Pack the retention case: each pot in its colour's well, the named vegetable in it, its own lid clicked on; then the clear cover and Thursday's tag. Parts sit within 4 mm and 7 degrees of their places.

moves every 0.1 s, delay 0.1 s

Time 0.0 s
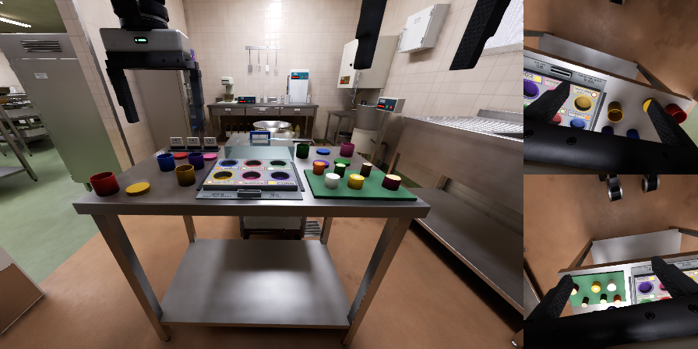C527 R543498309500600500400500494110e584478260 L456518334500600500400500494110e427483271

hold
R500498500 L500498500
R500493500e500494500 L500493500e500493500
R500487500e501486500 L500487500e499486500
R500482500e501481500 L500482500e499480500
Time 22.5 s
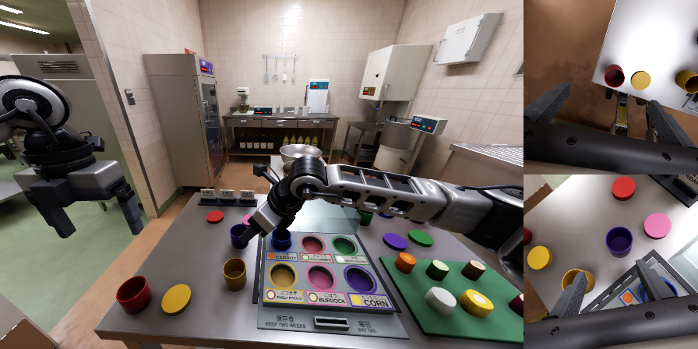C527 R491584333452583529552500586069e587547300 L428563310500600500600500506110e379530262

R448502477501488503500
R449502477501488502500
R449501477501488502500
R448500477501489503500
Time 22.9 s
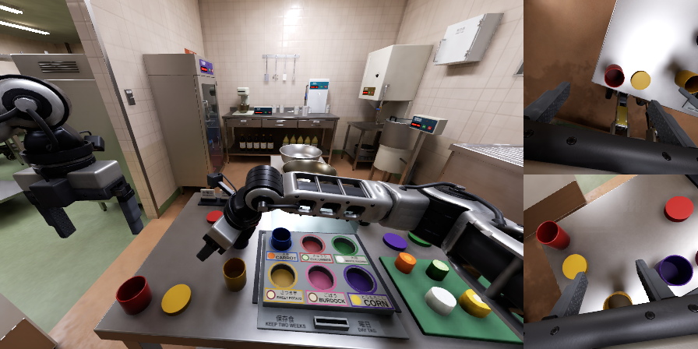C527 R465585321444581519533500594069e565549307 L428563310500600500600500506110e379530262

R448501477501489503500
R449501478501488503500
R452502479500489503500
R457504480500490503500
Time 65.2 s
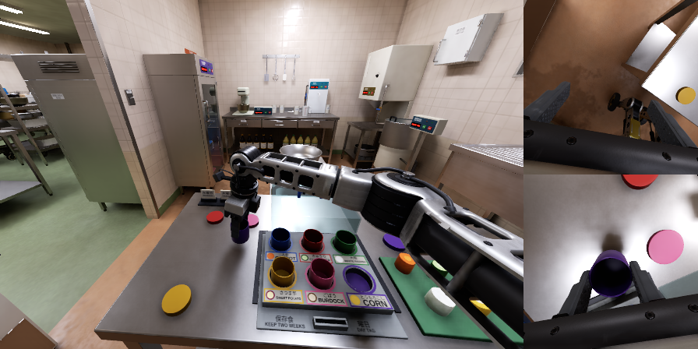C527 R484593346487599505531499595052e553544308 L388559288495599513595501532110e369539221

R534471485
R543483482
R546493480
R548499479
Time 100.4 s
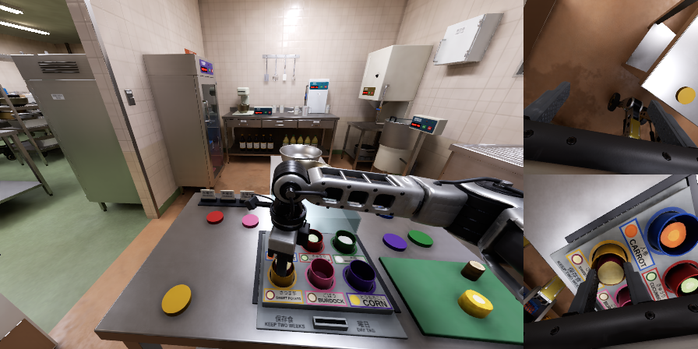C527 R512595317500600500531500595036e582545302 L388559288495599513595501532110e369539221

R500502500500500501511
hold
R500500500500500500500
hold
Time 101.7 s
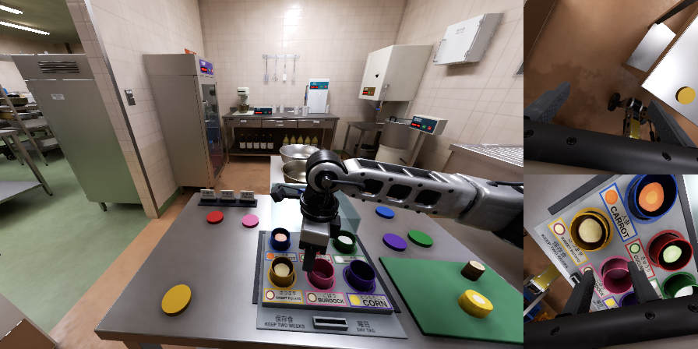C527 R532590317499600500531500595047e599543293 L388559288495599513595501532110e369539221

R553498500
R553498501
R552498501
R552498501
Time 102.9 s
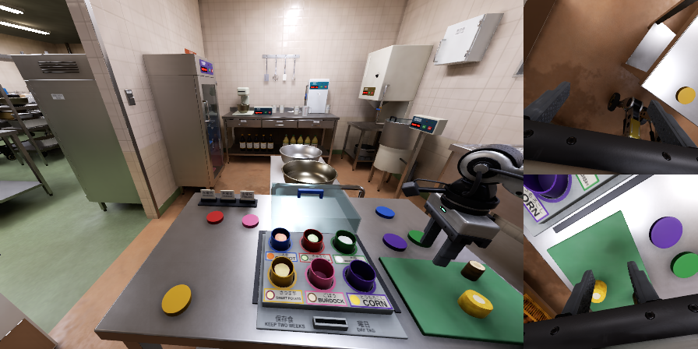C527 R602587318499600500531501595047e627541251 L388559288495599513595501532110e369539221

R552498501
R549500501
R544502501
R531504501
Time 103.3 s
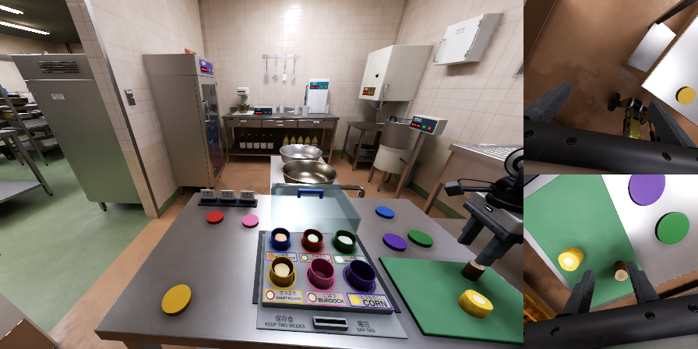C527 R623587318499600500531501595047e628540247 L388559288495599513595501532110e369539221

R517505500
R507504500
hold
hold
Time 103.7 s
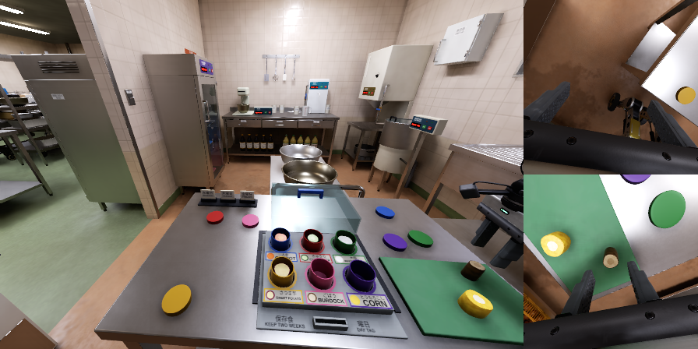C527 R628589318499600500531500595047e628541247 L388559288495599513595501532110e369539221

hold
R499506500
R499512500
R500518500
R500520500501500500500
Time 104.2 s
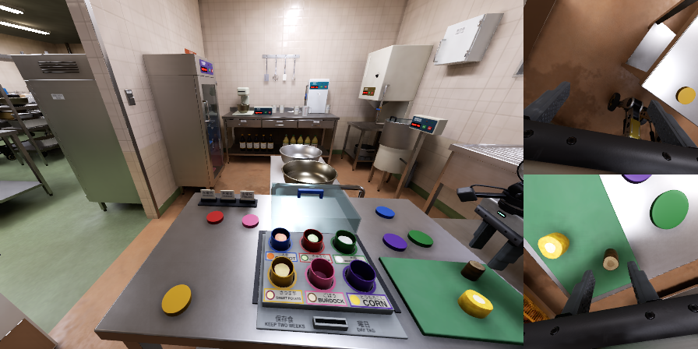C527 R628591318500600500531500595047e628541246 L388559288495599513595501532110e369539221

R500516500
R500510500
R500505500
R500503500
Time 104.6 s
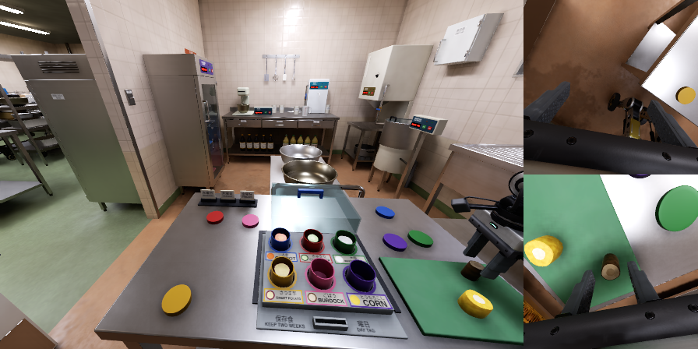C527 R628598318500600500531500595047e628541246 L388559288495599513595501532110e369539221

hold
hold
R500500500500500500476
hold
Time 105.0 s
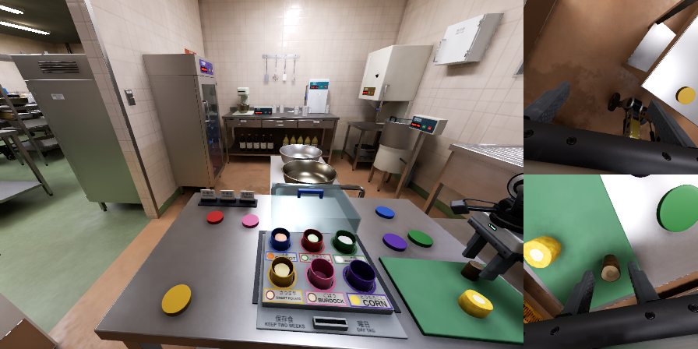C527 R628599318500600500531500595047e628541246 L388559288495599513595501532110e369539221

hold
hold
hold
hold
R500493500
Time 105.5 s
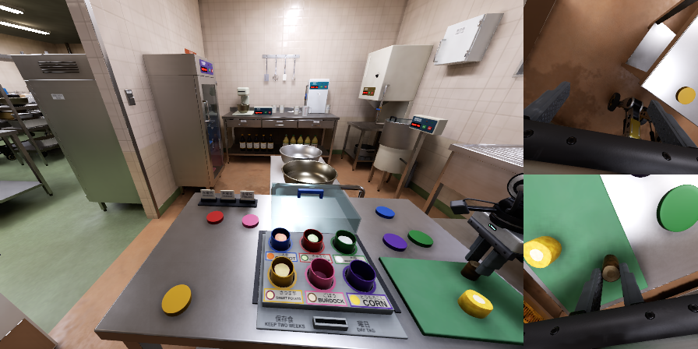C527 R628599318500600500531500595025e628541246 L388559288495599513595501532110e369539221

R498484500
R487477500
R474474499
R460480499
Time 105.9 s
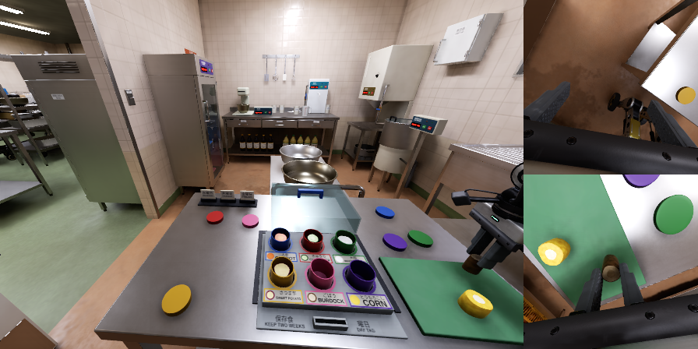C527 R624591318500600501531500595025e628541246 L388559288495599513595501532110e369539221

R450489499
R446494499
R445496498e496499516 Le500501500
R445497498e496499520
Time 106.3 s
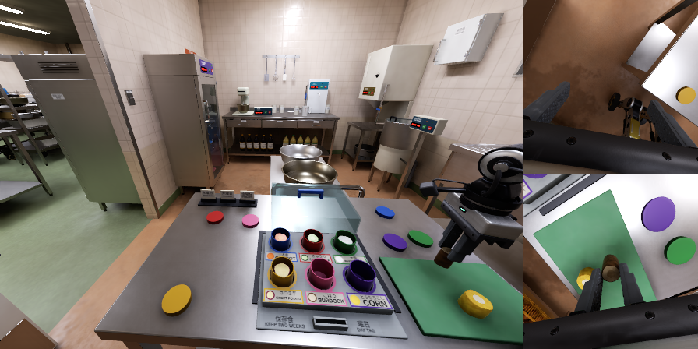C527 R602587318500600501531499595025e627541249 L388559288495599513595501532110e369539221

R445497499e494500524
R445497498e491501528
R446497498e489500531
R446497498e484500534
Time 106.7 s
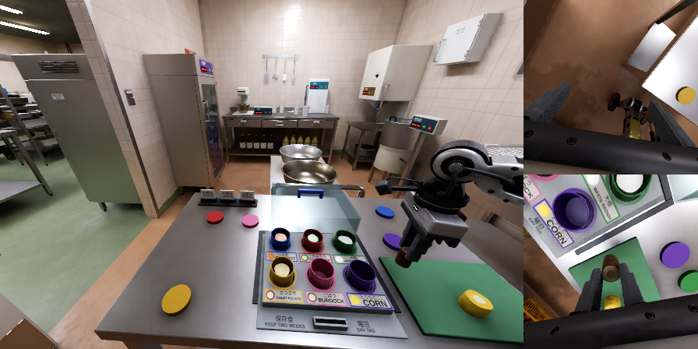C527 R575585317500600501531499595025e623541264 L388559288495599513595501532110e369539221

R445497499e481499537
R445496499e476499539
R446497498e473499538
R449498498e471499535
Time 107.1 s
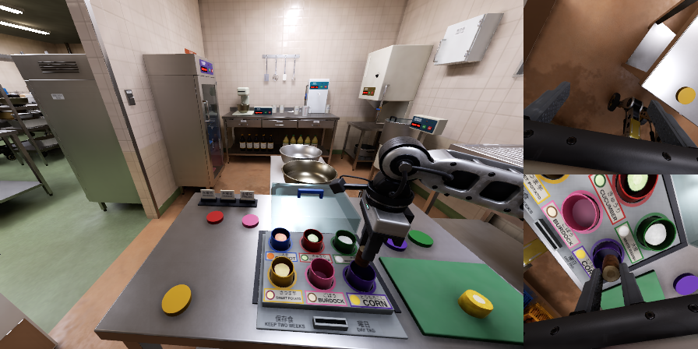C527 R551583316500600501531499595025e612540281 L388559288495599513595501532110e369539221

R454499499e471499531
R466501499e476498521
R479503499
R491502500
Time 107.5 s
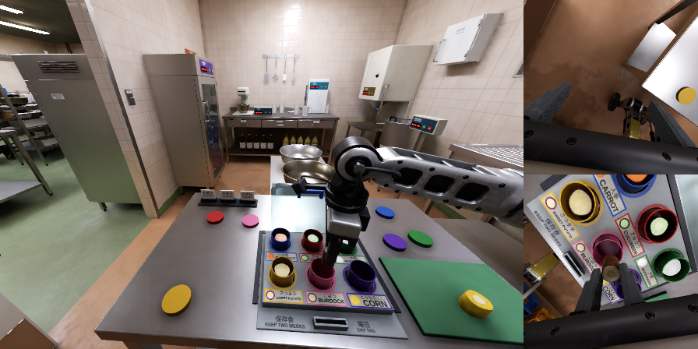C527 R535584316500600501531499595025e602540291 L388559288495599513595501532110e369539221

hold
hold
R500505500
R500510500
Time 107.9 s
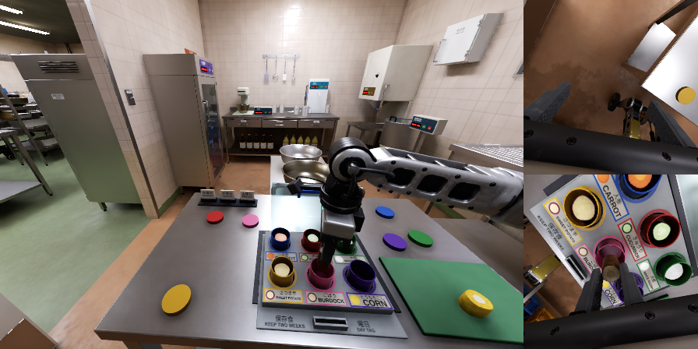C527 R535584316500600501531499595025e602540291 L388559288495599513595501532110e369539221

R501516500
R501520500
R500519500
R500514500
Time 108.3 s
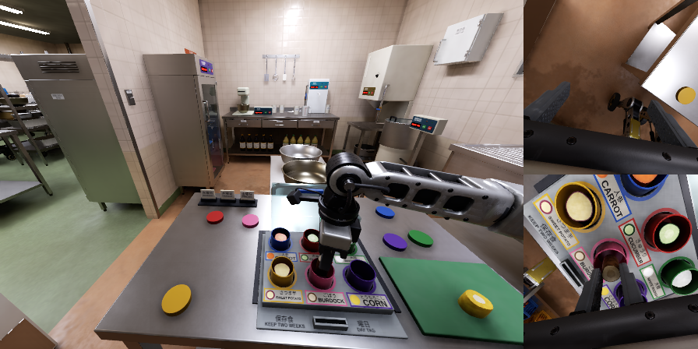C527 R535593316500600500531500595025e602544291 L388559288495599513595501532110e369539221

R500509500
R500506500
R500504500
R500502500500500500511
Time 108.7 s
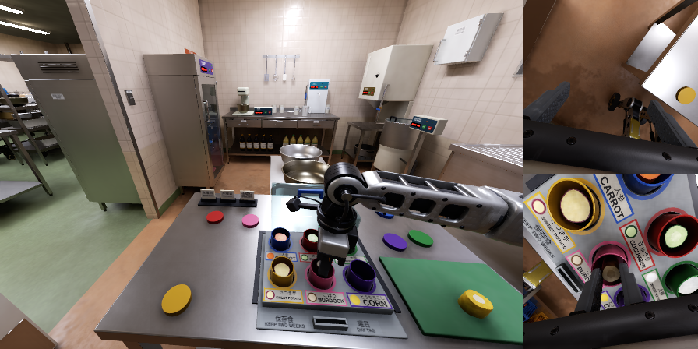C527 R535596316500600501531500595025e602545290 L388559288495599513595501532110e369539221

hold
hold
hold
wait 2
R501494500
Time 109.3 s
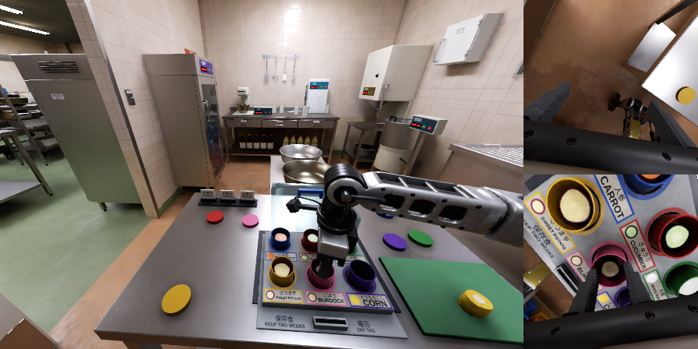C527 R535596316500600501531500595036e602545290 L388559288495599513595501532110e369539221

R504488499
R517487496
R532489493500500500522
R543493492
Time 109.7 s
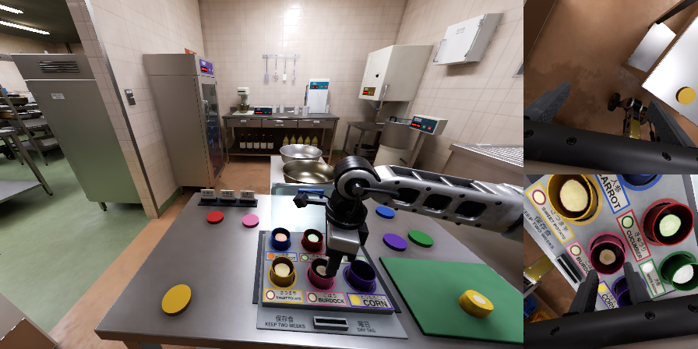C527 R540591315500600501531499595037e605544288 L388559288495599513595501532110e369539221

R548496491
R550498490
R550498490
R550499490
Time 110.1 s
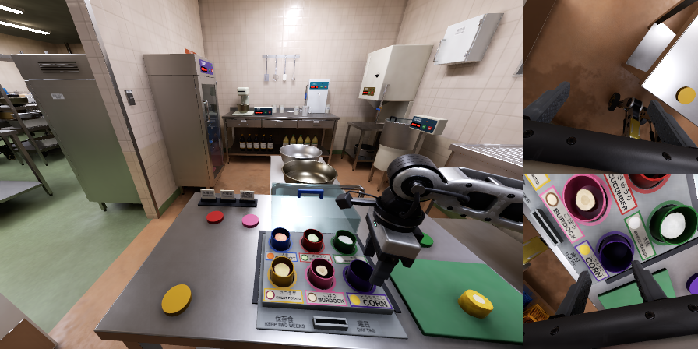C527 R564589310499600501531499595058e621542266 L388559288495599513595501532110e369539221

R549499490
R549498490
R550498490
R550499490
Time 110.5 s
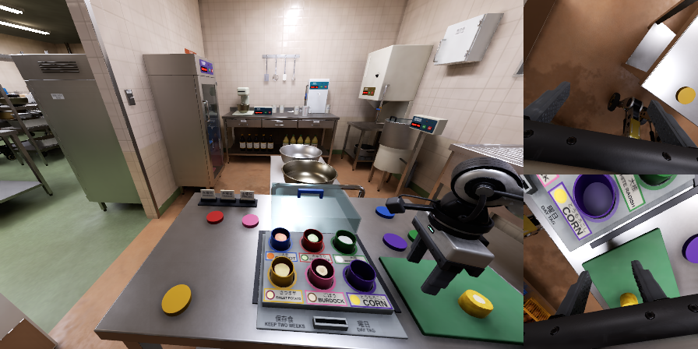C527 R583589306499600501531500595058e627541251 L388559288495599513595501532110e369539221

R549499490
R546500491
R540502492
R528505494e501501485
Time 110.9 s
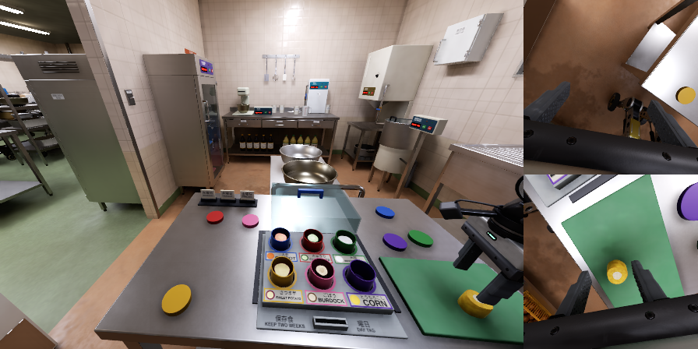C527 R606589301499600501531500595058e629538233 L388559288495599513595501532110e369539221

R516506497
R507503499
hold
hold
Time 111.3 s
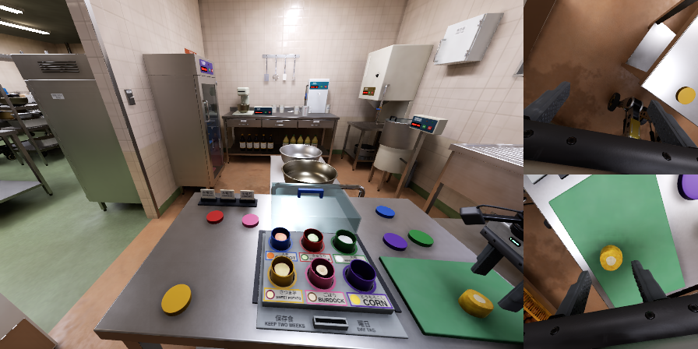C527 R610590300500600501531500595058e629539230 L388558288495599513595501532110e369539221

hold
R499507501
R499513501499501499500
R500518501
R500520501
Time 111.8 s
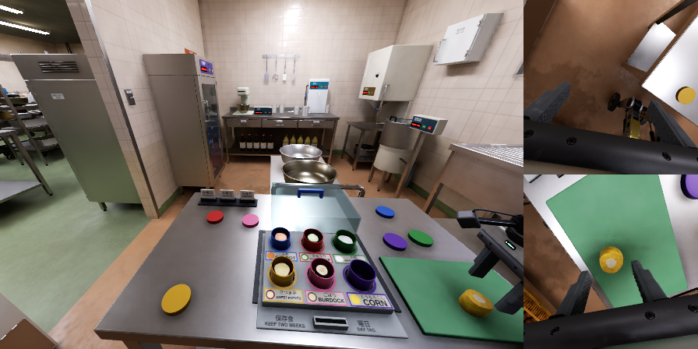C527 R610593300500600500532500595058e629539231 L388558288495599513595501532110e369539221

R500517500
R500510500
R500506500
hold
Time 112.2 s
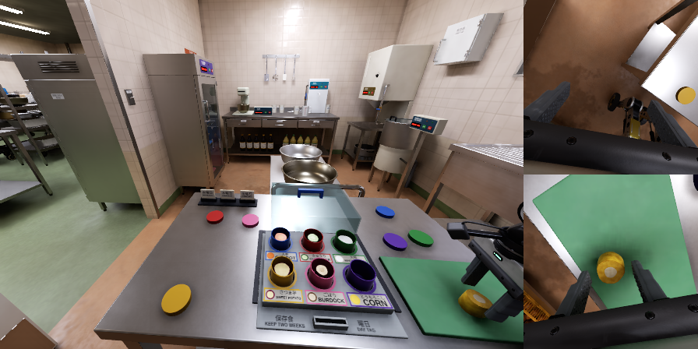C527 R610600301500600500532500595058e629539232 L388558288495599513595501532110e369539221

hold
R500500500500500500477
hold
hold
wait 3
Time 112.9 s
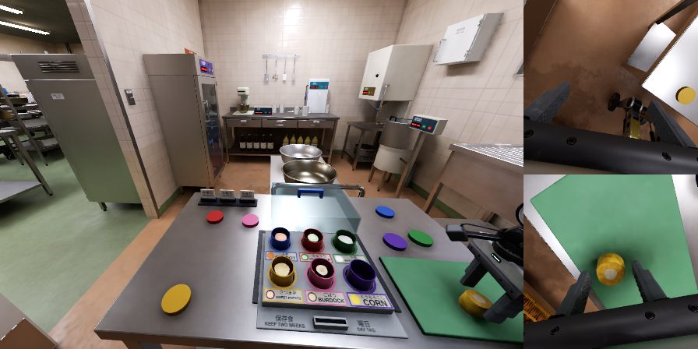C527 R610601301500600500532500595037e629539232 L388558288495599513595501532110e369539221

hold
hold
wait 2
R500493500
R497487501
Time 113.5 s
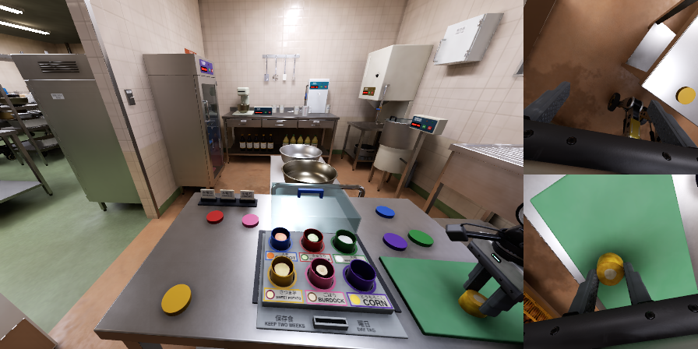C527 R610600301500600499532500595036e629539232 L388558288495599513595501532110e369539221

R483483504
R468482508
R459484511
R454486512
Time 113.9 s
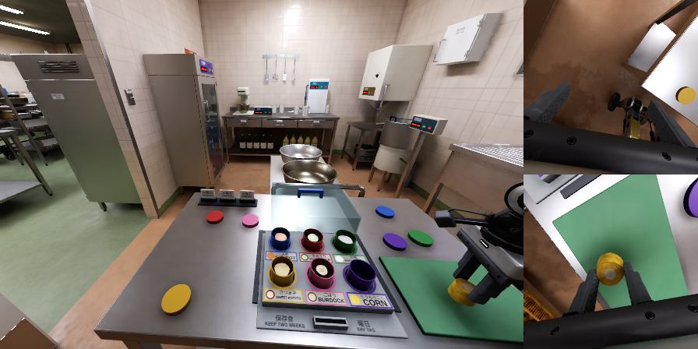C527 R601593303501600500532500595036e629539236 L388558288495599513595501532110e369539221

R451487512
R450489513e492502542
R451489513e488499545
R452489513e485498545
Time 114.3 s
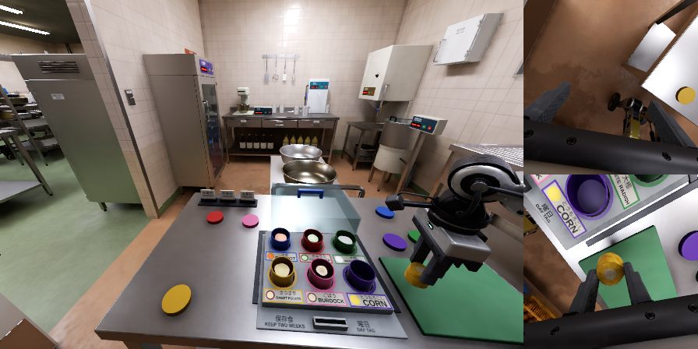C527 R579588309501600500532500595036e627542253 L388559288495599513595501532110e369540221

R454491512e482499543
R459493510e480500538
R470496507e485500527
R482499505e491500515
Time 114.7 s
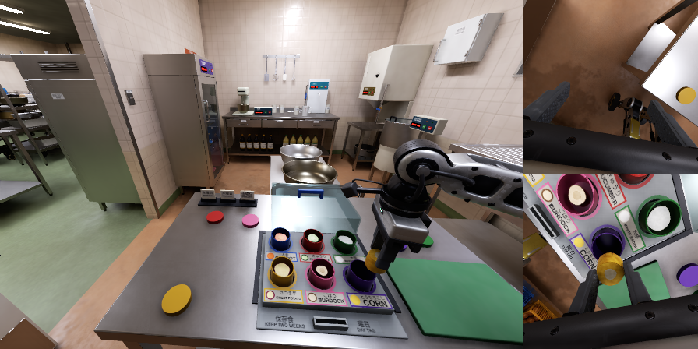C527 R560584314501600499532500595036e619540271 L388559288495599513595501532110e369539221

R492501503e496499507
hold
hold
hold
R501505499
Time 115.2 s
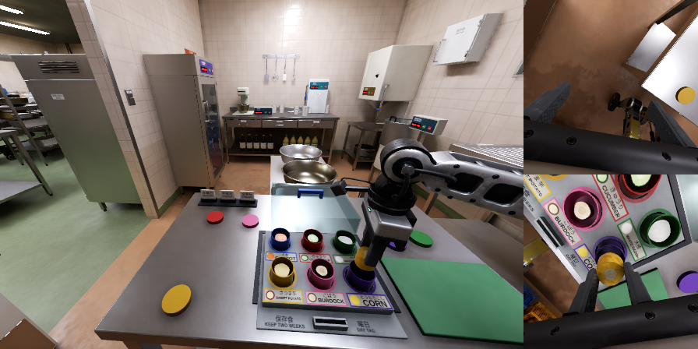C527 R557584315501600500532500595036e616540276 L388559288495599513595501532110e369540221

R501510499
R501516499500499500500
R500520500
R500518500
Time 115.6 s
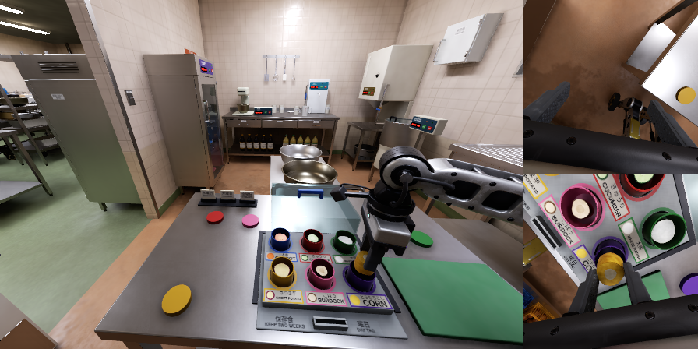C527 R557589314501600500531500595036e616542275 L388559288495599513595501532110e369540221

R500514500
R500510500
R500506500
R500503500
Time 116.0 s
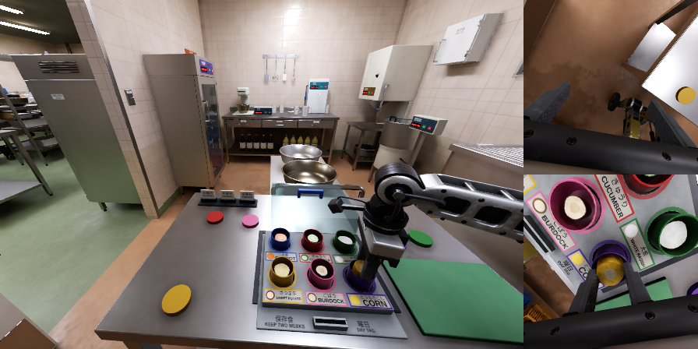C527 R557595315501600500531500595036e617544274 L388559288495599513595501532110e369540221

R500502500500500500512
hold
hold
hold
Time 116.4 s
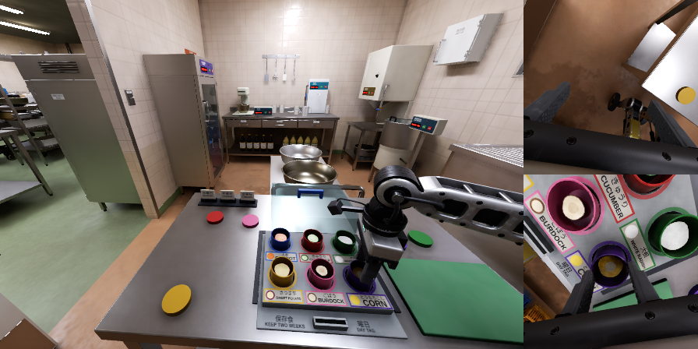C527 R557596315501600500531500595048e617544274 L388559288495599513595501532110e369539221

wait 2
R501494501
R503488503500502501500
R511488513501507503500
R521492524502512505526
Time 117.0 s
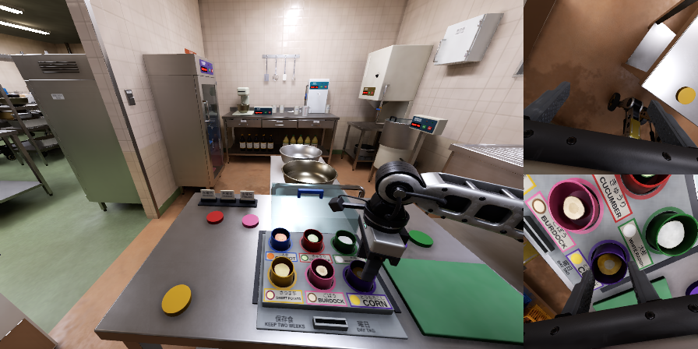C527 R558593316499600500534500594048e617543273 L388559288495599513595501532110e369539221

R526496530503515506500
R527500532504517506500
R527502534504517506500
R528502534505517506500
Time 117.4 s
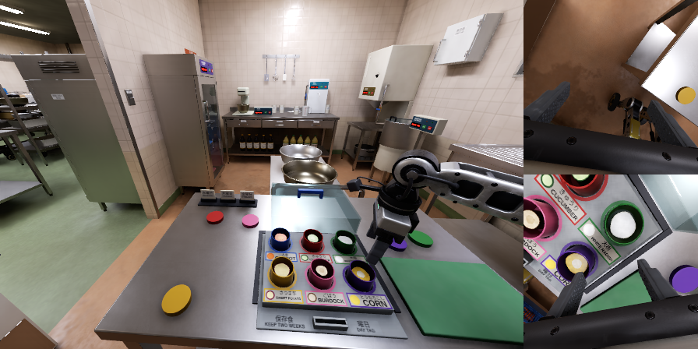C527 R570592329491599506555500584074e620544270 L388559288495599513595501532110e369540221

R529501534506517506500
R529501533506517506500
R528502533506517505500
R528502534506517504500
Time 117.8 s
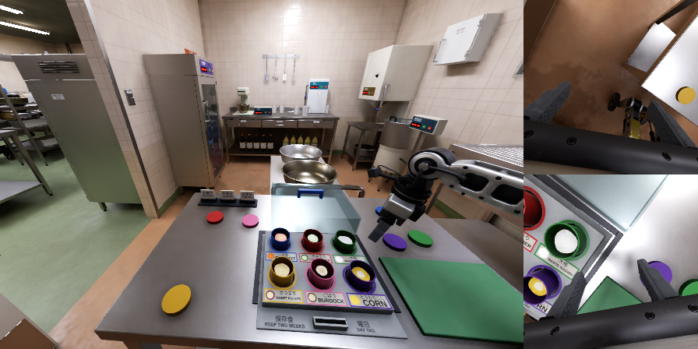C527 R581592342485598515572500569074e620544269 L388559288495599513595501532110e369540221

R529502535506516504500
R530502534507517504500
R530501534508517503500e496499507
R529501534508517503500
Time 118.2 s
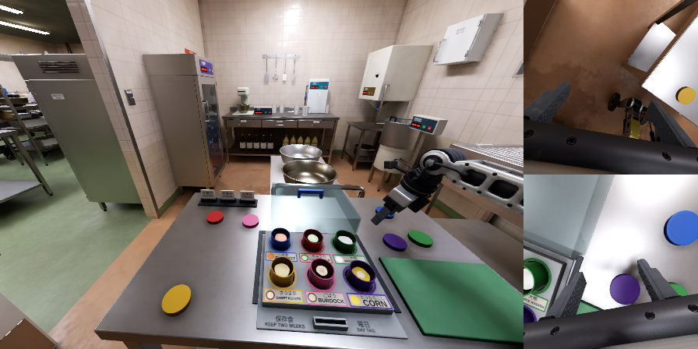C527 R596593359484594530589500545074e618545272 L388559288495599513595501532110e369540221

R530501534507517502500
R530502534507517502500
R529503532507516501500
R526505529507514501500
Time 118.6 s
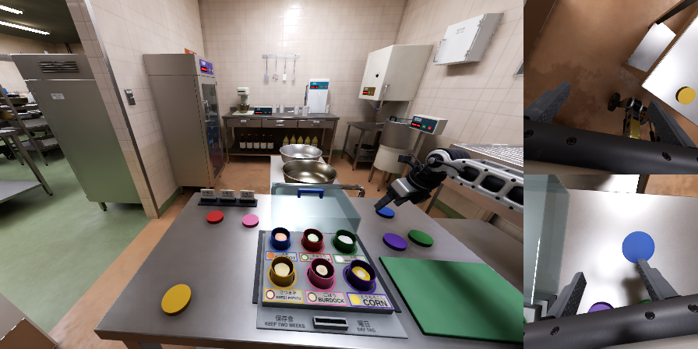C527 R607593372489590541597500524074e615546277 L388558288495599513595501532110e369539221

R518506521506510500500
R511506512503506500500
R505504506501503500500
hold
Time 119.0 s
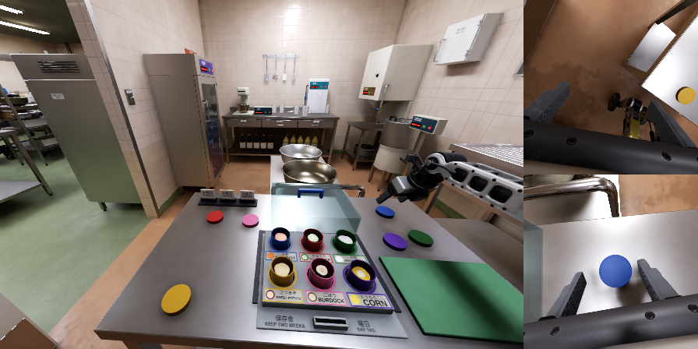C527 R616596381496587549600500508074e610547283 L388558288495599513595501532110e369539221

hold
hold
R500507500501500500500
R500515501
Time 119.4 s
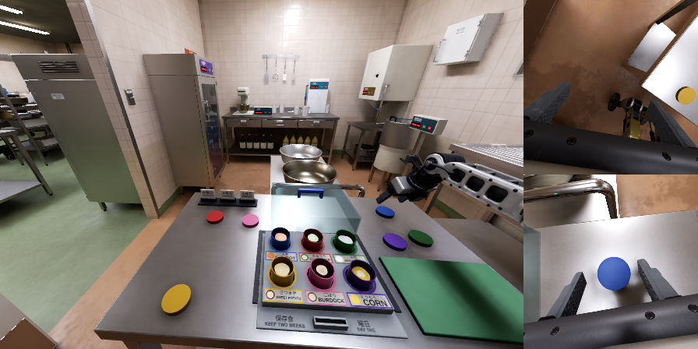C527 R616596382496587550600500508074e610548283 L388558288495599513595501532110e369539221

R500522501
R499524501
R500520500
R500513500
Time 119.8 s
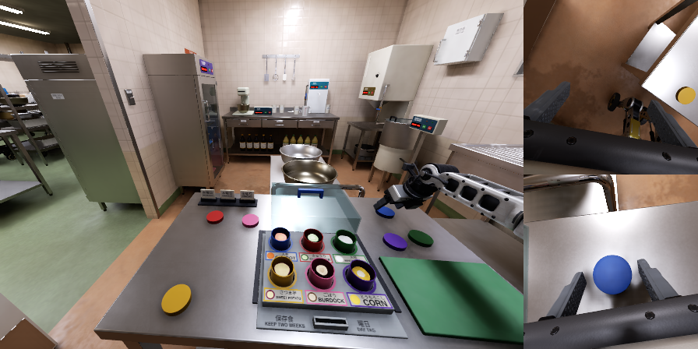C527 R616605382496586550600500508074e609551283 L388558288495599513595501532110e369539221

R500506500
R500503500
R500501500
hold
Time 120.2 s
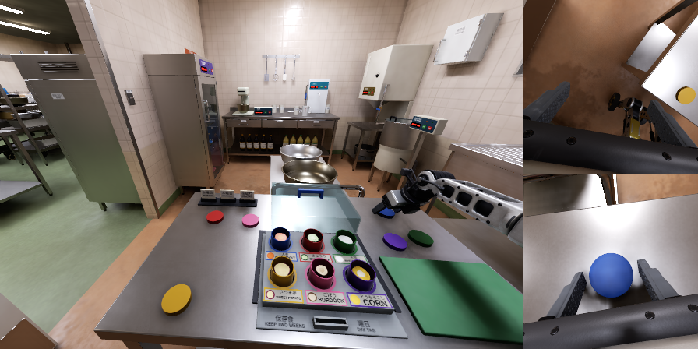C527 R616608382496586550600500508074e608553284 L388558288495599513595501532110e369539221

R500500500500500500466
hold
hold
hold
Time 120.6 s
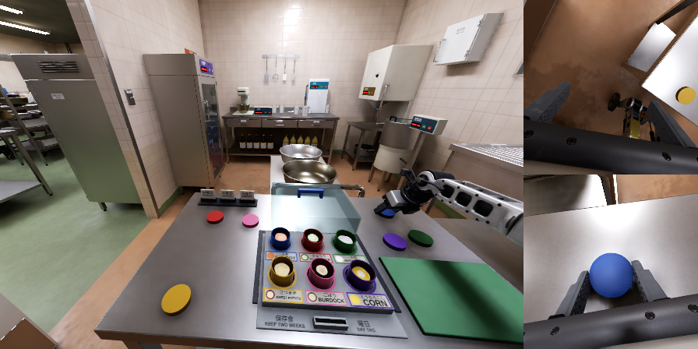C527 R616609382496586550600500508058e608553284 L388558288495599513595501532110e369539221

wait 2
R500493500
R499484499
R495471498
R488462496
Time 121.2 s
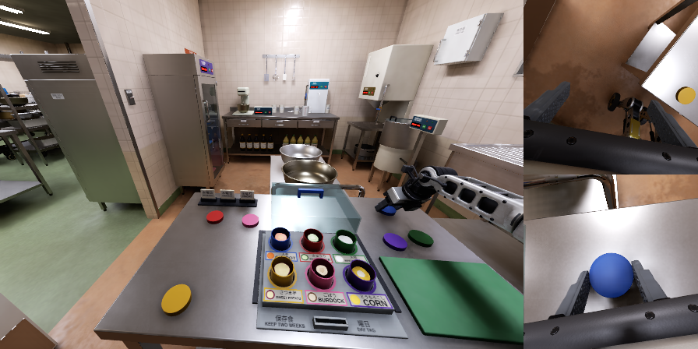C527 R616604382496586550600500507058e609551283 L388558288495599513595501532110e369539221

R476463490499500500500
R463471485498500500500
R455483483497500499500
R451492481497500500500
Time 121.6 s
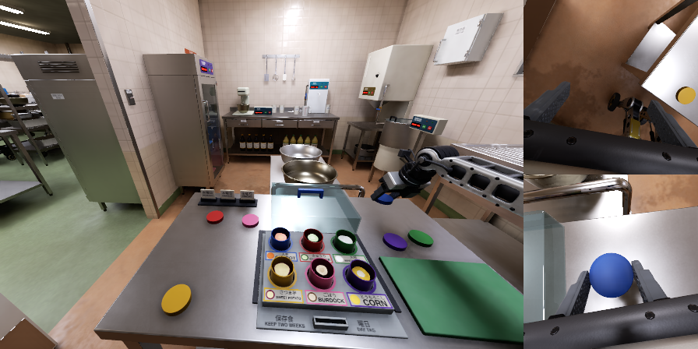C527 R601589376497587548600499507058e614545279 L388558288495599513595501532110e369539221

R449497481497500500500
R450498480497500500500e498496503
R449499481497500500500e495495507
R449499481497500500500
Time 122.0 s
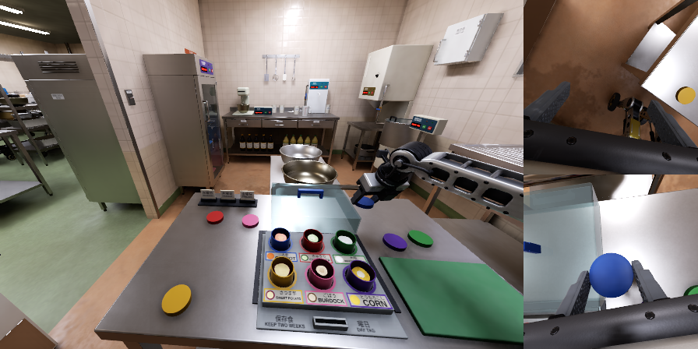C527 R581588369497589545600499507058e614545278 L388559288495599513595501532110e369540221

R449499481497500500500
R450498480497500500500
R450498480497499501500
R449498481498499501500
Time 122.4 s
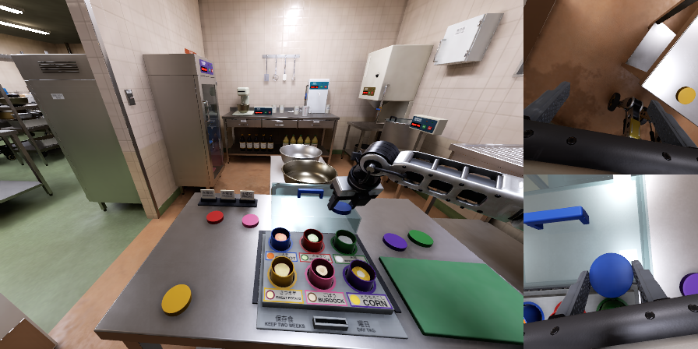C527 R559587360498591542600499507058e610543283 L388559288495599513595501532110e369539221

R449499481498500500500
R450499480497500500500
R450498480497500500500e473496521
R450498481497500500500e470494521
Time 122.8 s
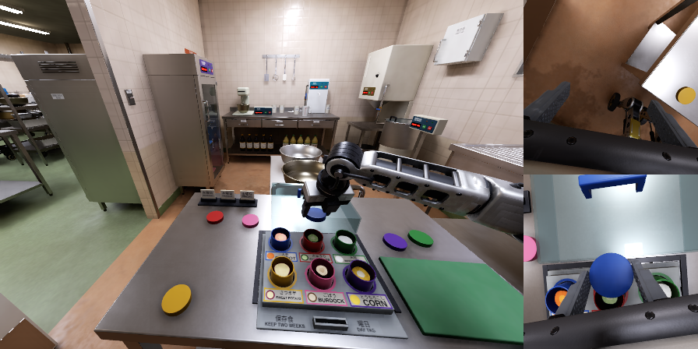C527 R537587351497592538600500507058e601544292 L388559288495599513595501532110e369539221

R452500482497500500500
R457501484
R469502488498500500500
R482503493
